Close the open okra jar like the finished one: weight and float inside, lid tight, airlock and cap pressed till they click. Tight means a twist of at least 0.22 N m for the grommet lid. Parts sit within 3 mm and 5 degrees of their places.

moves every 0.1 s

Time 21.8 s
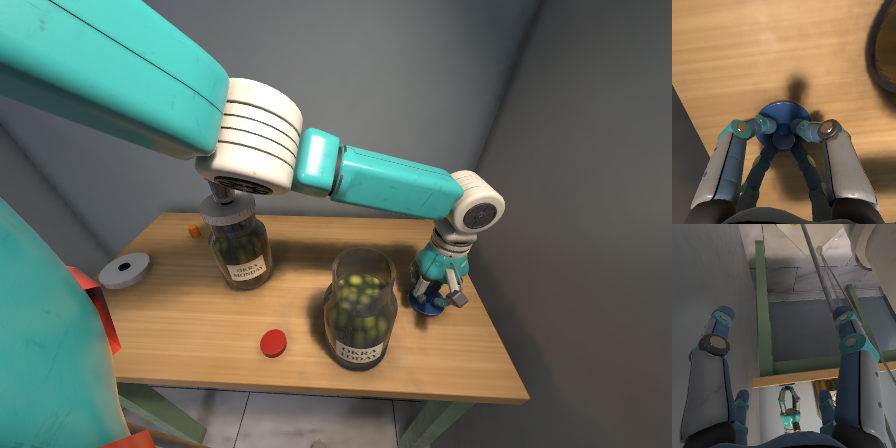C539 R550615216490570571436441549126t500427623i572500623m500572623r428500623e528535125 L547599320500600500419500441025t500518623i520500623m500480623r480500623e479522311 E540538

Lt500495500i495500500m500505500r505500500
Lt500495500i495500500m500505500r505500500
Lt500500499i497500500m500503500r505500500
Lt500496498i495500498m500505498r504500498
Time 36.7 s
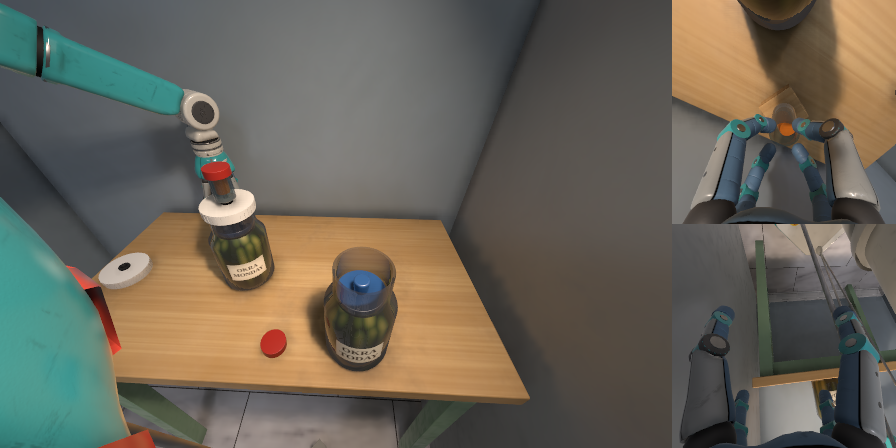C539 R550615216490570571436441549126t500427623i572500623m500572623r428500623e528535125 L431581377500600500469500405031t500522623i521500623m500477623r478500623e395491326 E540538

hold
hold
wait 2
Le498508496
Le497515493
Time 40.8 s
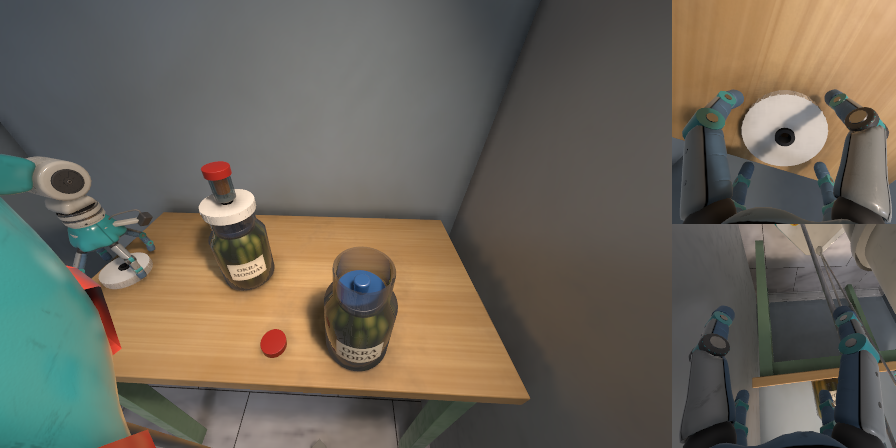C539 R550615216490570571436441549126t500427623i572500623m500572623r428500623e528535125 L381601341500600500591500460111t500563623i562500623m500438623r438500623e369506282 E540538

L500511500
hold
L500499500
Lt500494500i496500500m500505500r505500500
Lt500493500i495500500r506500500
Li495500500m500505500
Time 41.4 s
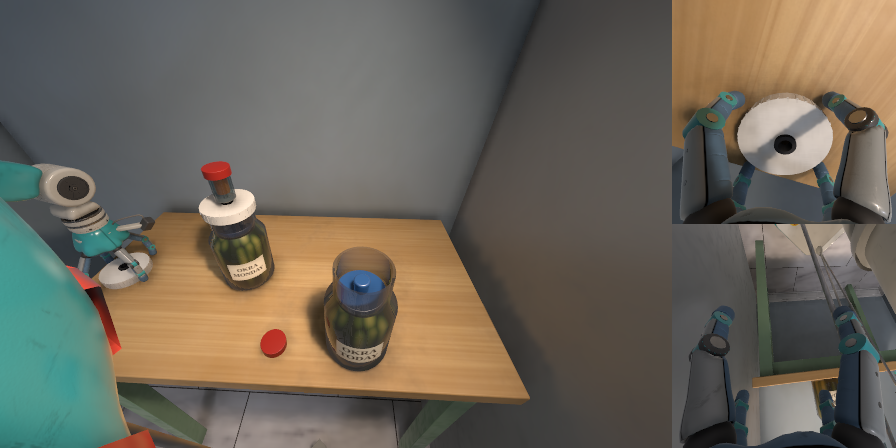C539 R550615216490569571436441549126t500427623i572500623m500572623r428500623e528535125 L381603341500600500591500459104t500558623i560500623m500441623r441500623e371509282 E540538

Li495500500m500505500r506500500
Li495500500m500506500r506500500
Lt500499500i495500500m500506500r506500500
Lt500498500i495500500m500506500r506500500
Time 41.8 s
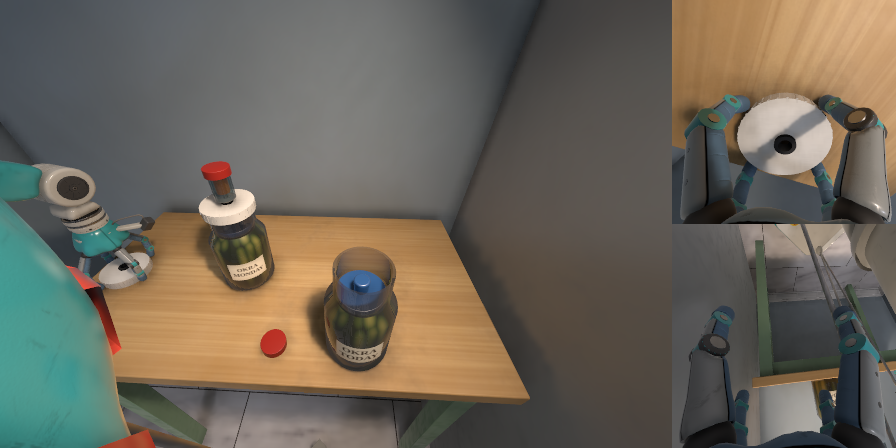C539 R550615216490569571436441549126t500427623i572500623m500572623r428500623e528535125 L381603341500600500591500459095t500556623i554500623m500447623r447500623e371509282 E540538

Lt500497500i495500500m500506500r506500500
Lt500496500i499500500m500506500r501500500
Lt500498500m500501500
Lt500494500i489500500m500511500r511500500
Lt500487500i478500499m500521498r523500498
Lt500480499i470500496m500529495r530500495
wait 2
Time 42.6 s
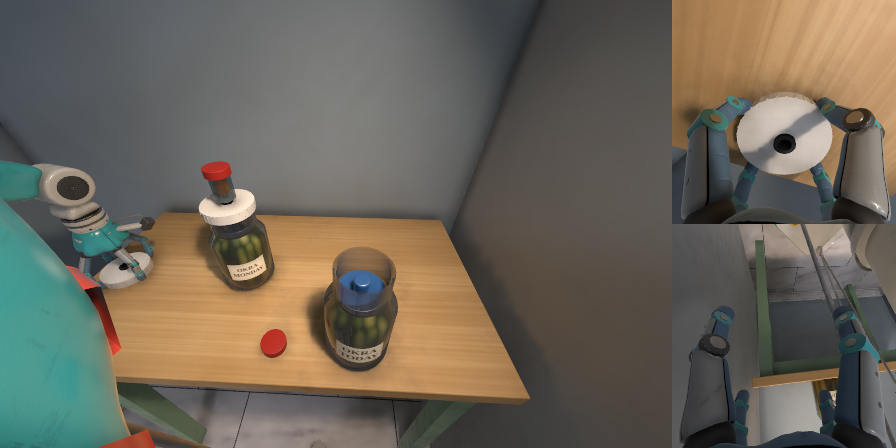C539 R550615216490569571436441549126t500427623i572500623m500572623r428500623e528535125 L381603341500600500591500459087t500552623i551500623m500451623r451500623e371509282 E540538

hold
Rt500498499i502500499m500502499r498500499
Rt500489495i511500495m500511495r489500495
Rt500477486i523500486m500523486r477500486
Rt500473479i528500479m500528479r472500479
Rt500478481i523500480m500523480r477500480
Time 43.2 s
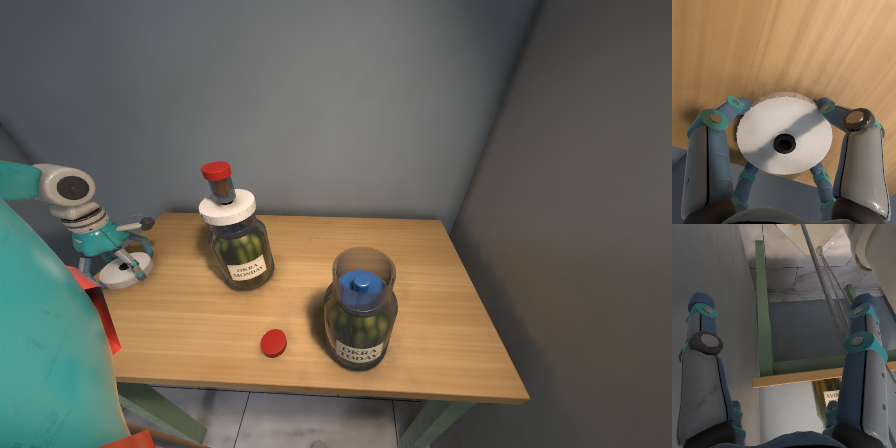C539 R550615216490569571436441549126t500407611i592500612m500592612r408500612e528535125 L381603341500600500591500459087t500552623i551500623m500451623r451500623e371508282 E540538

hold
hold
hold
hold
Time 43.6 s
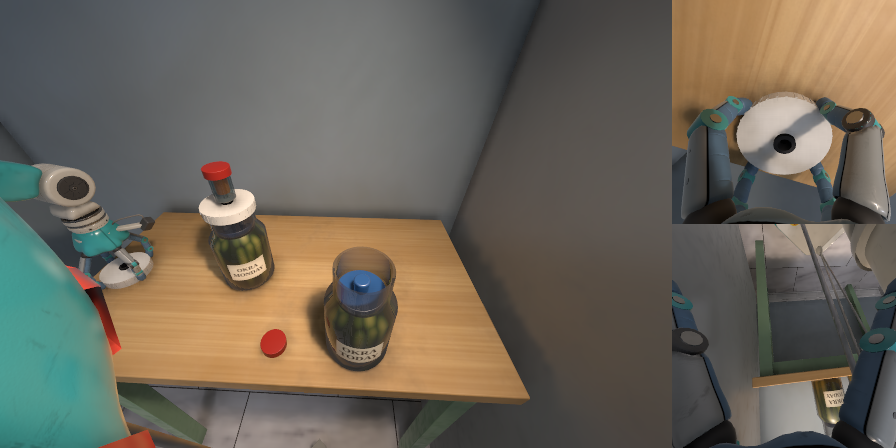C539 R550615216490569571436441549126t500395599i604500600m500604600r396500600e528535125 L381603341500600500591500459087t500552623i551500623m500451623r451500623e371508282 E540538

R499498504501496497500 L500490500
R497497508502491493500t500503503i496500504m500496504r504500504e504502502 L501479500
R495494514503485487500t500512510i488500511m500488511r512500511 L503466502
R491491520505479483500t500511509i489500509m500489509r511500509 L506456503
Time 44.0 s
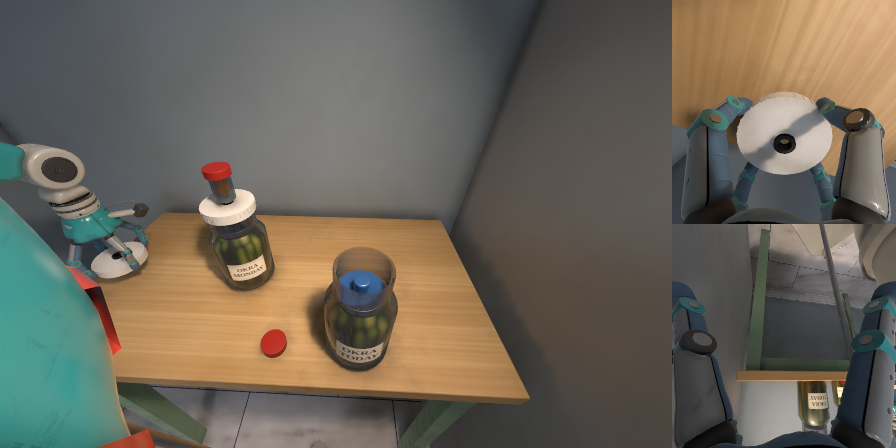C539 R548614221488568572420450534126t500405610i596500609m500596609r404500609e531536126 L382593341500600501591500459087t500552623i551500623m500451623r451500623e368503281 E540538

R489488524506476480500t500506503i494500504m500494504r506500504 L511452504500501500500
R488486527507476479500i500500499m500500499r500500499 L516451506499502500500
R487483530507476479500t500498496i503500496m500503496r497500496e512509511 L521452507499502500500
R486481532507475479500t500506503i515500485m500515485r485500485e511510513 L525453508500502500500
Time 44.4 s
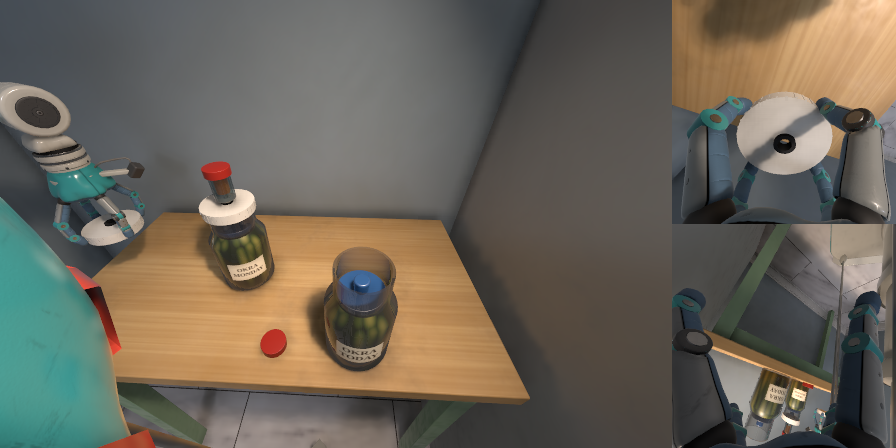C539 R542607233482566573403478496126t500408610i590500614m500590614r410500614e537539129 L390571344500600500590500457087t500552623i551500623m500451623r451500623e364490282 E540538

R485480533508476479500t500512509e513510515 L528455507500502500500
R484479533509476479500t500511508i513500487m500513487r487500487e514510517 L531457507500502500500
R483476535510476479500t500511508 L534460508500503500500
R482475537510477479500t500502501i499500501m500499501r501500501 L537462507500503499500
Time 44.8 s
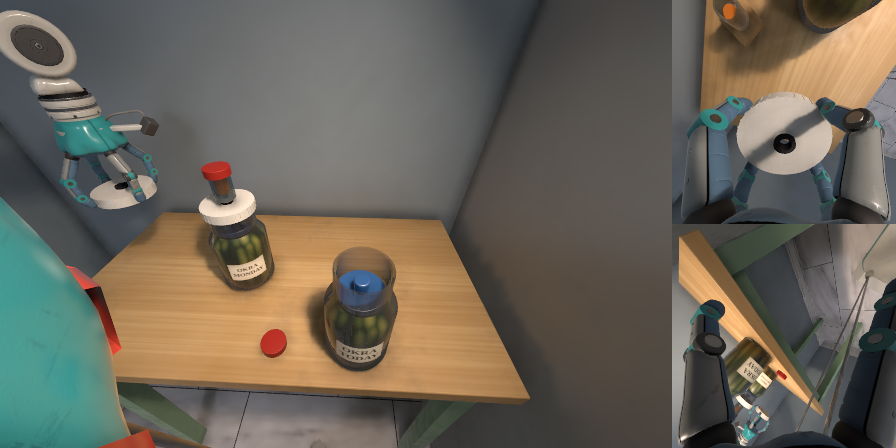C539 R535598248476562575410513459126t500421620i604500601m500604601r396500601e543544137 L404553347500600500588501453087t500552623i551500623m500451623r451500623e364481288 E540538

R482474538510478479500t500514505i484500514m500484514r516500514 L540464506500503499500
R482474539510479479500t500503502i493500507m500493507r507500507e513511532 L541467504500503500500
R481473540510480480500t500501501i493500505m500493505r507500505e512511536 L543470503500504500500
R481474539509481482500t500497500i501500498m500501498r499500498e520509539 L545472502499504500500e517479531
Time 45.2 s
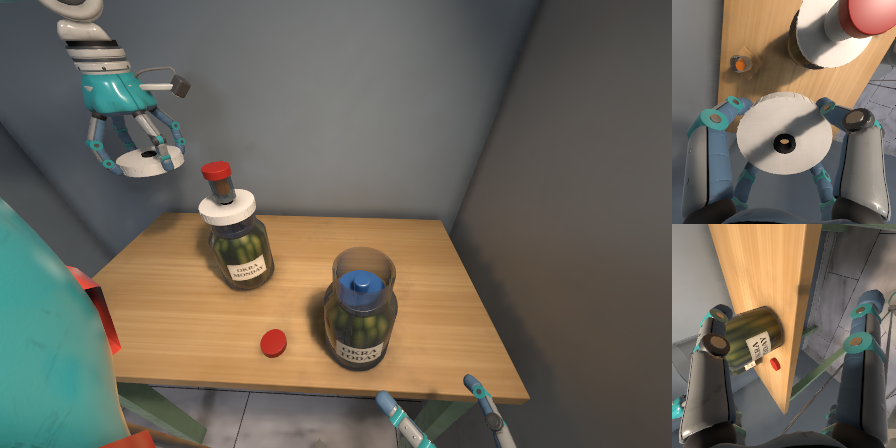C539 R526586266471559575436546439126t500425622i591500613m500591613r409500613e550549151 L423539348500600500586500448087t500552623i551500623m500451623r451500623e369475299 E540538

R484479534508485486500i502500497m500502497r498500497e524506537 L547474500499504500500e522473533
R488485527506490490500i503500496m500503496r497500496 L547478498500504500500e525468532
R491491517503495495500i506500494m500506494r494500494 L536485497e521471523
R494496509t500513503i498500501m500498501r502500501 L522491497500501499500e516475514
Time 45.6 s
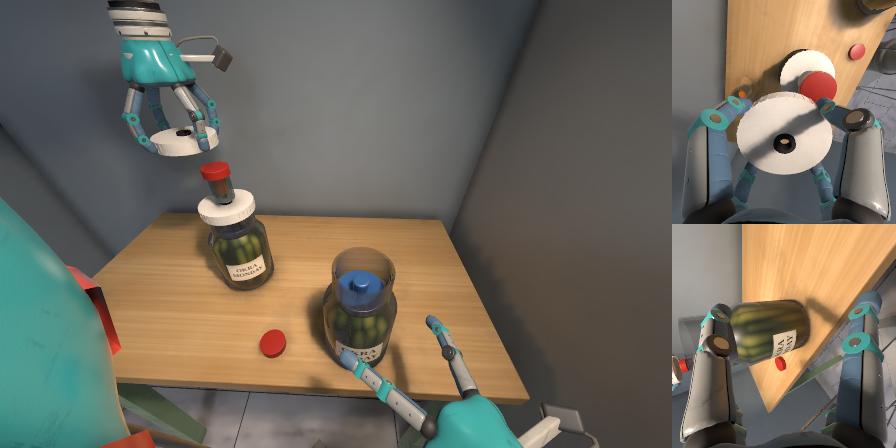C539 R521581276468558575451558435126t500425622i591500613m500591613r409500613e555550164 L440531347499600500583501445087t500552623i551500623m500451623r451500623e378462312 E540538

R496497506t500530505i477500512m500477512r523500512 L517493496500502499500e513480510
R498497506t500542502i458500516m500458516r542500516 L517493496e512489510
R499498506t500533500i460500512m500460512r540500512 L518494497500501500500
R498498505t500473495i515500491m500515491r485500491 L523494496500502499500
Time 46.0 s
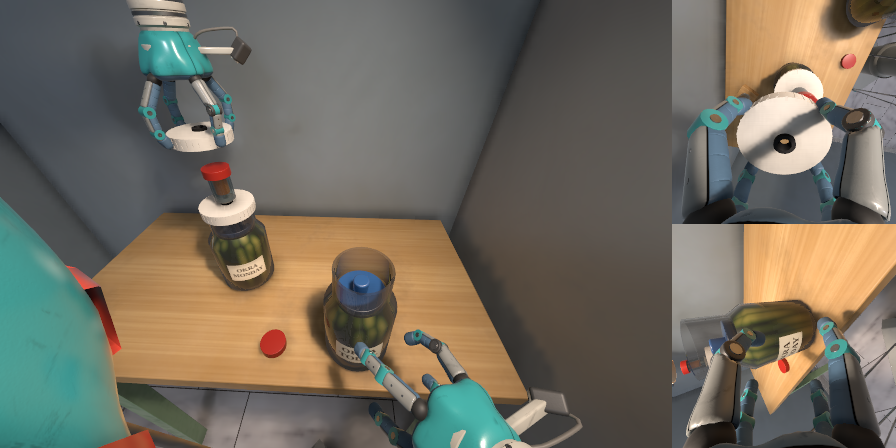C539 R520580279468557575451558435073t500466626i552500630m500552630r448500630e554551167 L448529345499600500582501443087t500552623i551500623m500451623r451500623e383458317 E540538

Ri519500493m500519493r481500493 L533493492500503499500e513550520
Rt500465495 L543493488500504500500e526552527
L549495484500505500500e536541529
L550497481500505500500
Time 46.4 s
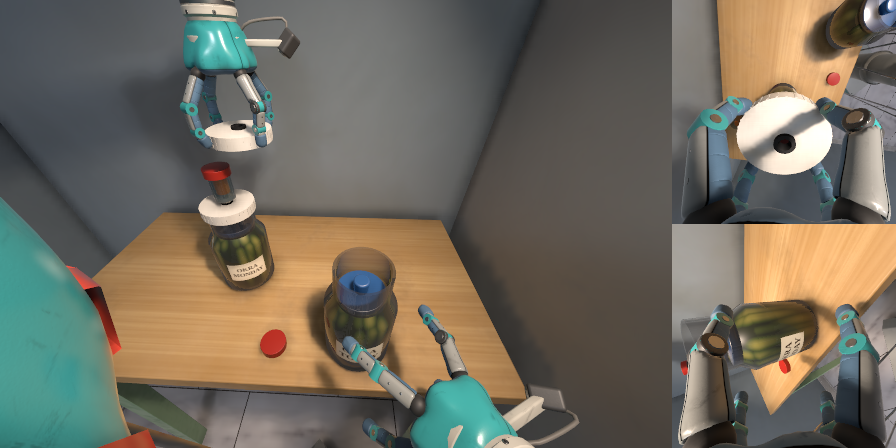C539 R520580279468557576451558435126t500426623i575500623m500575623r425500623e554551168 L467528339500600500578500438087t500552623i551500623m500451623r451500623e394478327 E540538

L548501478500505500500
L546505474501505499500e546524520
L544509472501504499500e545515517
L541512470500504500500
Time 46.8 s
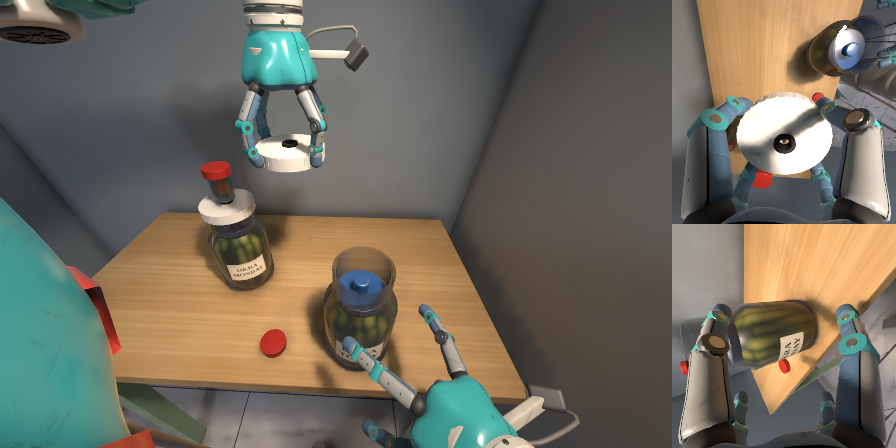C539 R520580279468557575451558435126t500425622i575500622m500575622r425500622e554551168 L487531328500600501574501432087t500552623i551500623m500451623r451500623e414489337 E540538

L538515468500505500500
L535518467500505499500
L532522465500504499500
L528524465500504500500
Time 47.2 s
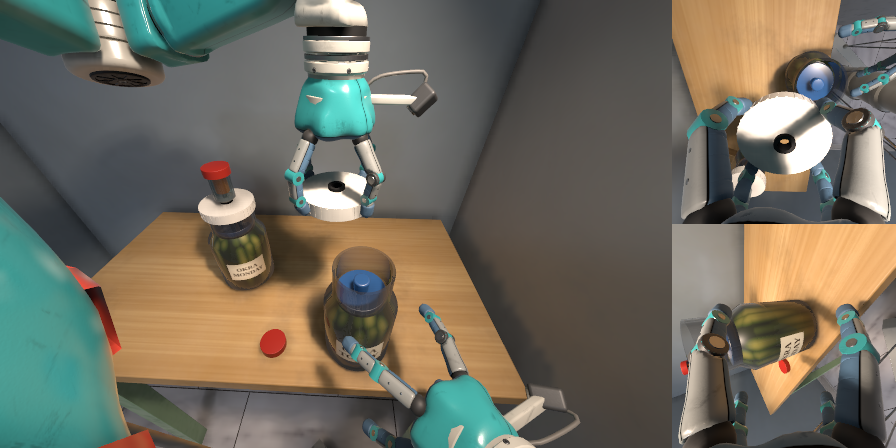C539 R520580279468557575451558435126t500425622i575500622m500575622r425500622e554551168 L503540313500600500569500427087t500552623i551500623m500451623r451500623e434500338 E540538

L524526466500504500500
L520526469500503499500
L513522477
L506516486
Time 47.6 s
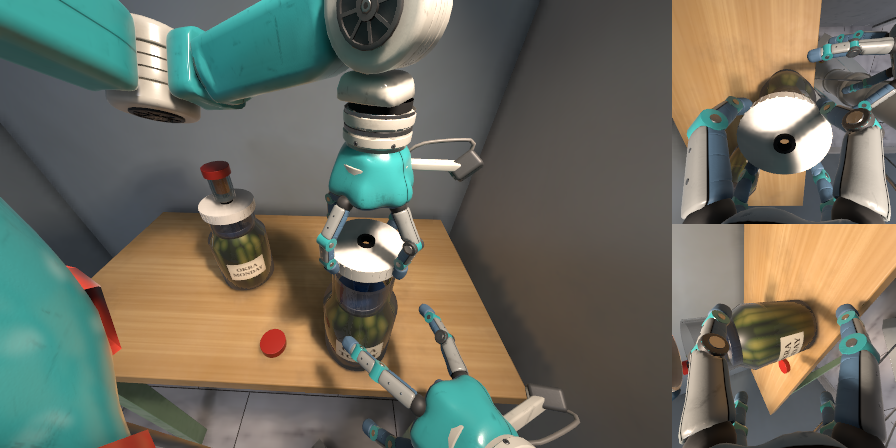C539 R520580279468557575451558435126t500425622i575500622m500575622r425500622e554551168 L510551302500600500566500425087t500552623i551500623m500451623r451500623e446509333 E540538

L502507494
L500501499
hold
hold
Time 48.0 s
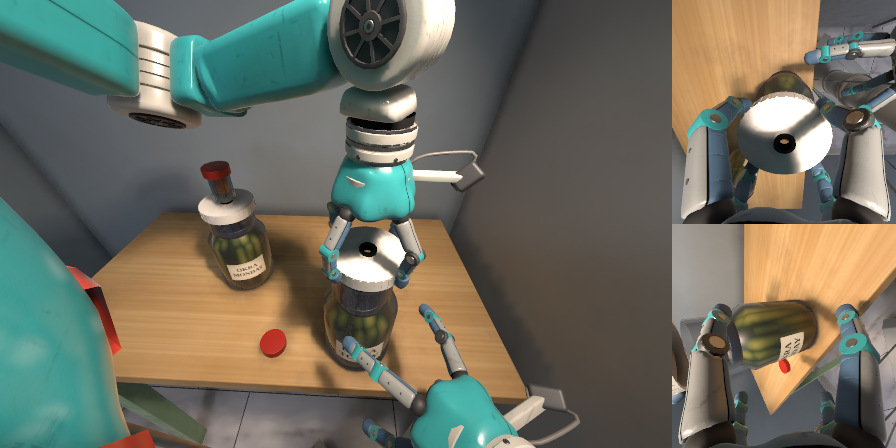C539 R520580279468557575451558435126t500425622i575500622m500575622r425500622e554551168 L511552301500600500566500425087t500552623i551500623m500451623r451500623e447511332 E540538

hold
hold
L499501500t500484499i474499497m500525496r526499496
R499499501 L499503500t500485499i476499497m500523497r524499497
R496500506 L499504500t500486499i477499498m500522497r523499497
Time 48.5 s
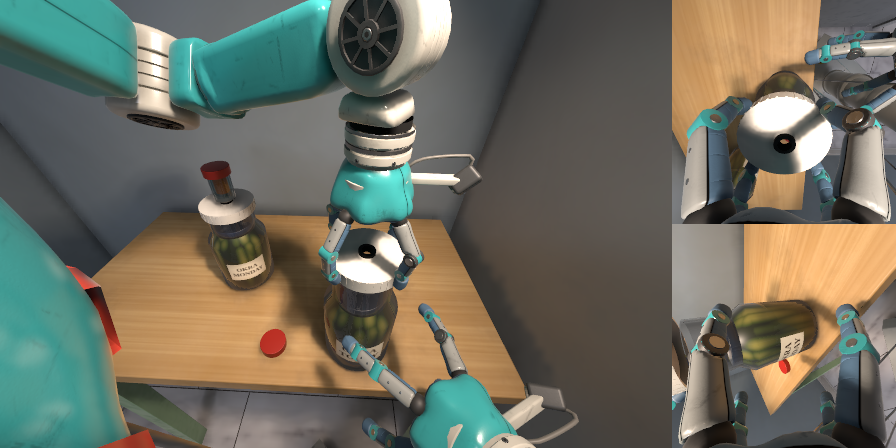C539 R520580280468557575451558435126t500425622i575500622m500575622r425500622e554551168 L511553301500600500566500425087t500552623i551500623m500451623r451500623e446511332 E540538

R493501512 L499505500t500487499i478499498m500521497r522499497
R491501518 L499506500i479499498r521499497
R489501522 L499506500t500488500m501520498r520499498
R489502522 L500505500r520499498
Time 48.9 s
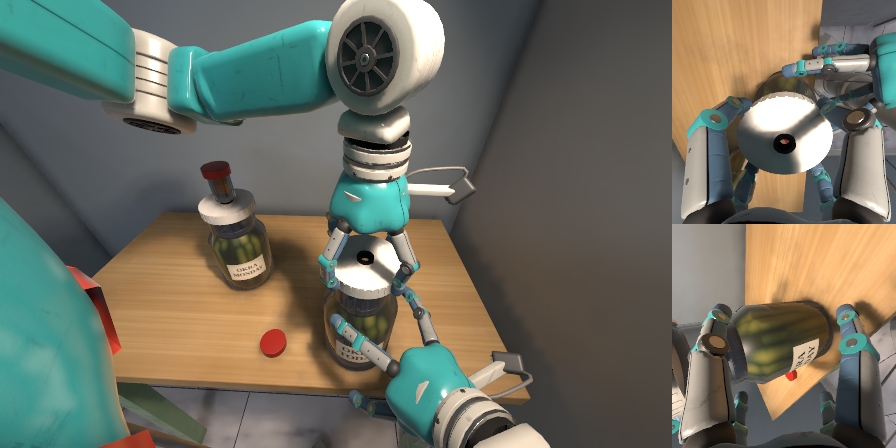C539 R516581288468557575451558435126t500425622i575500622m500575622r425500622e552551176 L510556301500600500566500425088t500552623i552500623m500451623r451500623e445512332 E540538

R490502520 L500505500i480499499m501519498r520499498
R494507513e494498514 L500503500r520499498
R497513506e496498507 L500500500500500500500r520499498
R499515502e499499503 Lr520499498
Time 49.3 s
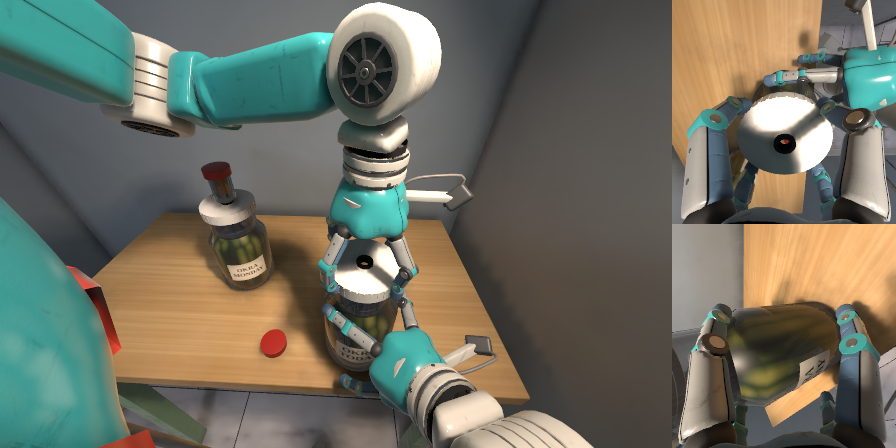C539 R513586293468557576450558435126t500424622i575500622m500575622r424500622e549551182 L510558301500600500566500425088t500552623i551500623m500451623r450500623e445513331 E540538

R500514501e500500502 L501500500500504500500
R501510499r503500501e500500501 L501500501500522500500
R501506498t500504502r507500503 L501500501500542500500
Rt500506502r509500504 L502500501500552500500
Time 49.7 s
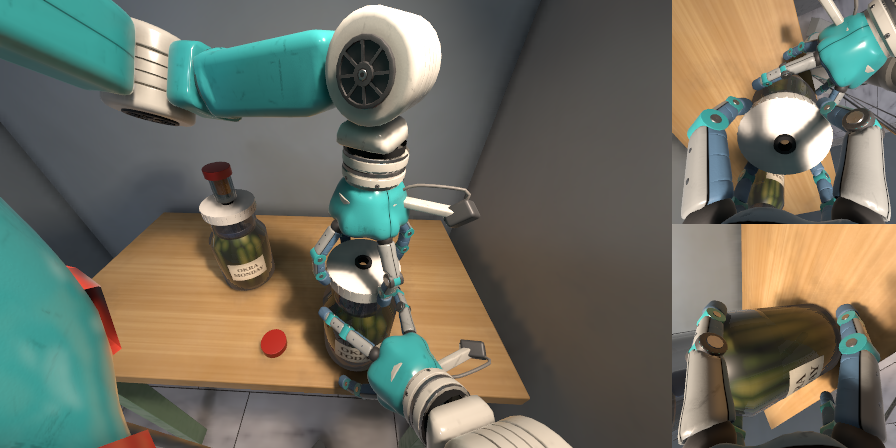C539 R513588294468556576450559436126t500421620i575500622m500575622r418500619e549551183 L510558301500600500530500404088t500552623i551500623m500451623r450500623e446510333 E540538

Rt500507503r511500505 L502500500500554500500
Rt500508503r512500505 L502500500500555500500
Rr514500506 L503500501499554500500e506482508
Rt500508503r515500506 L503500500499554500500
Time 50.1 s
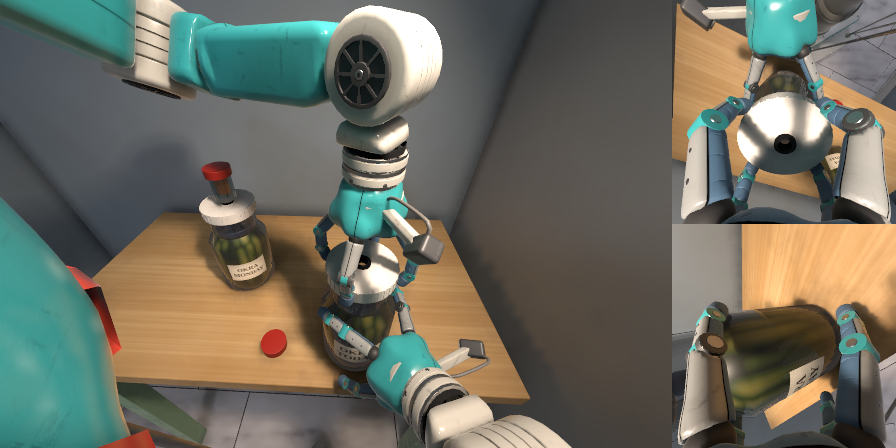C539 R513588294468556576451559436126t500422621i575500622m500575622r418500619e549550183 L510558301500600500451500413088t500553623i551500623m500451623r450500623e447503337 E540538

Rt500509503r517500507 L502500500500554500500
Rr518500507 L502500500500554500500
Rt500510504r519500507 L502500500500555501500
Rr520500508 L502500501500554501500
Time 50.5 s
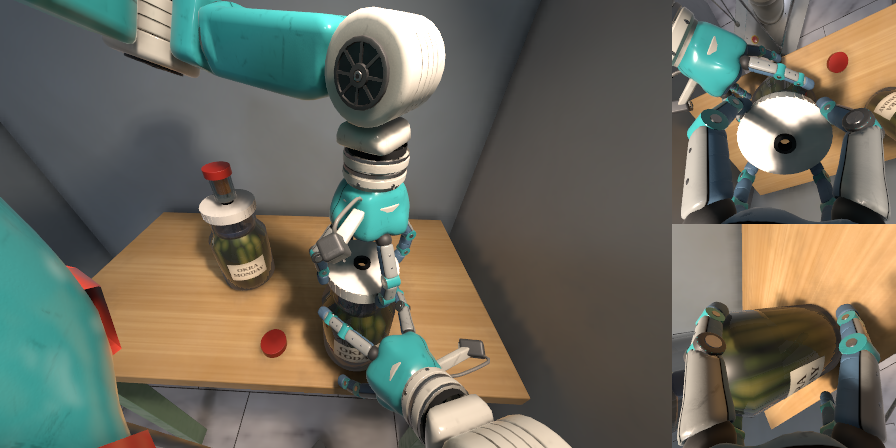C539 R513588294468556576451559436126t500423621i575500622m500575622r419500619e549551183 L510558301500600500403500476088t500553623i551500623m500451623r450500623e449497339 E540538

Rt500511504r522500508 L501500501499554500500
Rr523500508 L501500501500554500500
Rt500512504r524500508 L501500501500554501500e508484504
Rr525500508 L501500501500554501500
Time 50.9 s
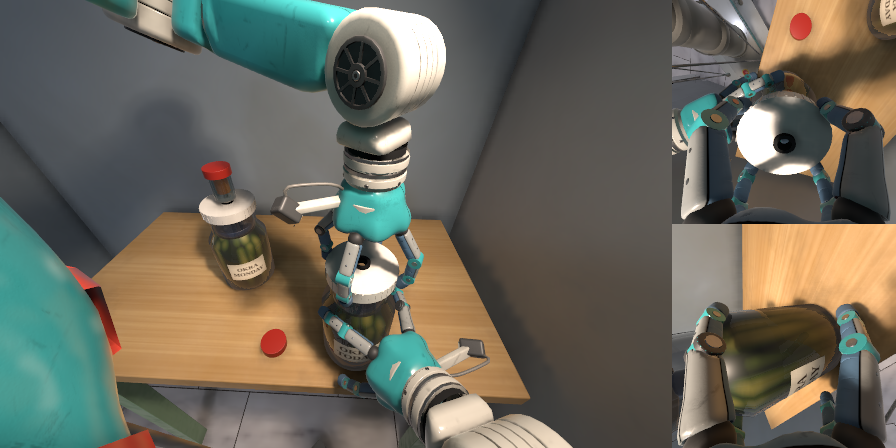C539 R513588294468556576450559436126t500423621i575500622m500575622r420500619e549550183 L511558301500600500416500554088t500553623i552500623m500451623r451500623e452490341 E540538

Rt500513505r526500509 L501500502500554500500
Rr527500509 L500500502500554500500
Rr528500509 L501500502501554501500
Rt500514505r529500508 L501500503501554501500
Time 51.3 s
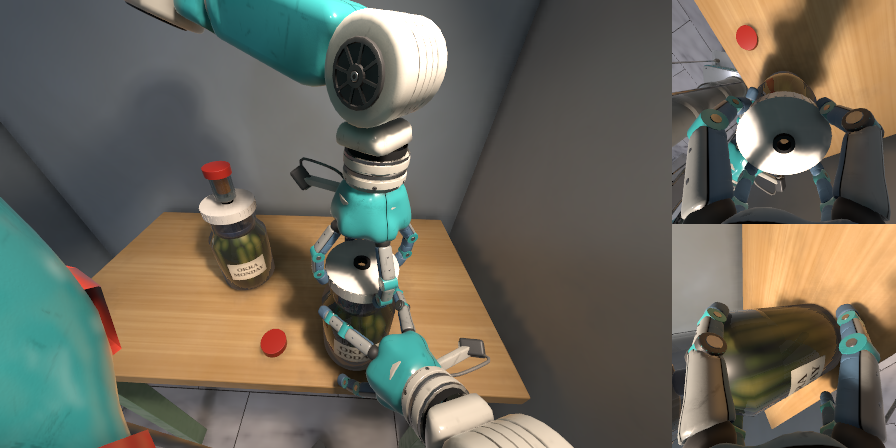C539 R513588294468556576450559436126t500423621i575500622m500575622r420500620e549551183 L510558300500600500482500598088t500552623i552500623m500451623r451500623e454485342 E540538

Rr530500509 L501500503500554500500
Rt500515506r531500509 L501500503500554500500
R503505498r532500509 L501500503500554500500
Rt500516506r533500509 L501500504501554500500
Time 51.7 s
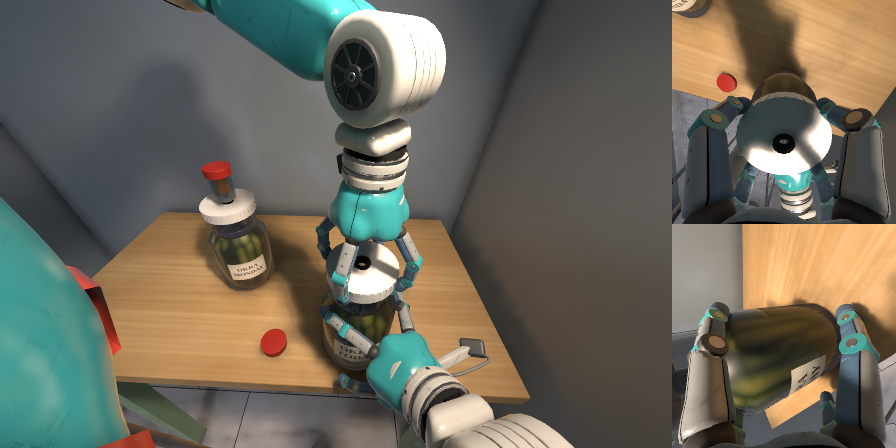C539 R513587294468556576450559436126t500423621i575500622m500575622r421500620e549551183 L510559300500600499559501581088t500552624i552500623m500451623r451500623e456480342 E540538

L501500504501555500500e508485500
Rt500517505r534500509 L502500504500554500500
Rr535500509 L502500504500554500500
Rt500518505r536500509 L502500504501554500500
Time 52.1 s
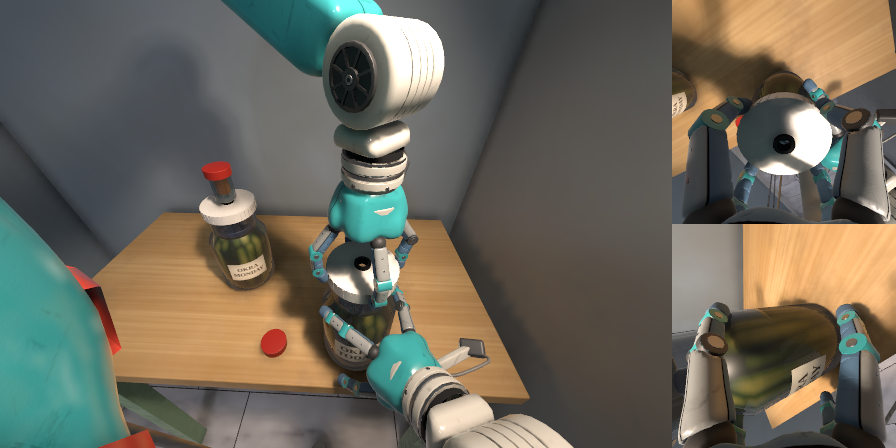C539 R513588294468556576450559436126t500423621i575500622m500575622r421500620e549551183 L510559301500600499599500513088t500552624i552500624m500451623r450500623e459475342 E540538

Rr537500509 L502500503501550500500
L502499503500531500500t500489499i481499498m501519498r519499498
Rt500519506r538500509 L502499503500511500500
Rr539500509 Li481499498m501520498r519499498
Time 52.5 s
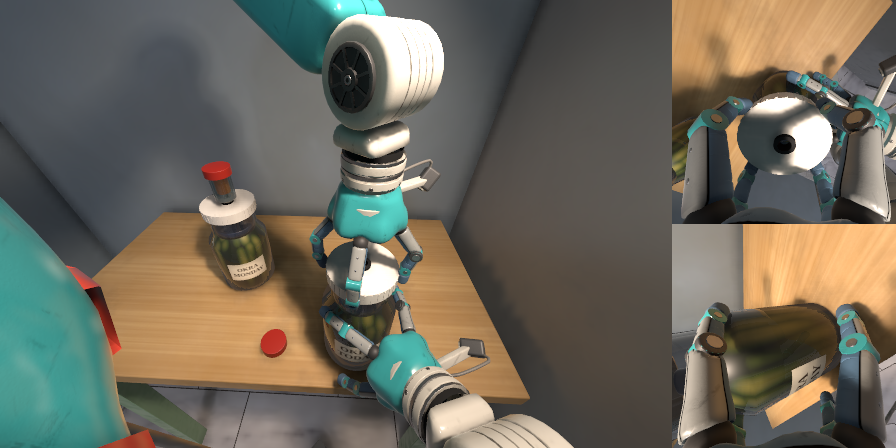C539 R513588294467556576450559436126t500423621i575500622m500575622r422500620e549551183 L510559301500600499597500475088t500552623i551500623m500451623r450500623e461472342 E540538

Rt500520506r540500509 Li481499498r520499498
Rr540500508 Lt500492500i486499499m500515499r515499499
Rr541500508 Lt500497500i495500500m500505500r505500500
Rt500521506r542500508 Lt500501500i501500500m500499500r499500500
Lt500502500i502500500m500498500r498500500
Rt500522506r543500508 Lt500503500i503500500m500497500r497500500
Rr544500508 Lt500504500i505500500m500496500r497500500
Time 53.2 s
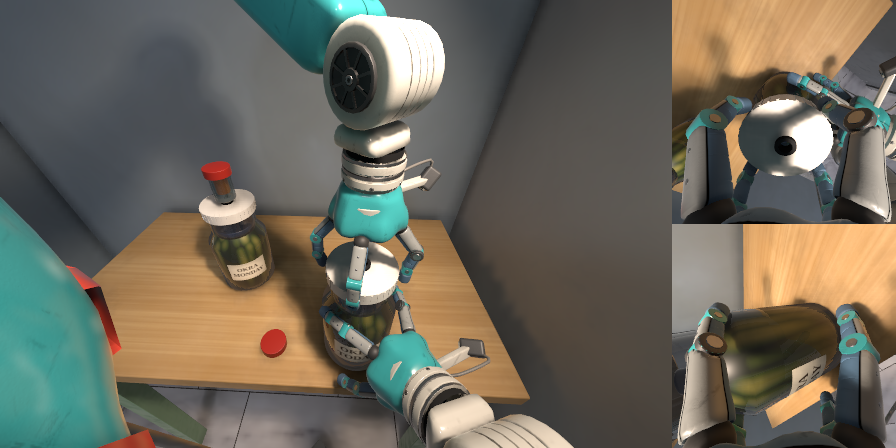C539 R513587294467556576450559436126t500423621i575500622m500575622r422500620e549551183 L510559301500600500597500475093t500554623i553500623m500448623r446500623e460472342 E540538

Lt500506500i506500500m500492500r494500500
Rt500523506 L501499500t500504500r494500500
Rr545500508 Lt500502500m500496500r496500500
Lr499500500
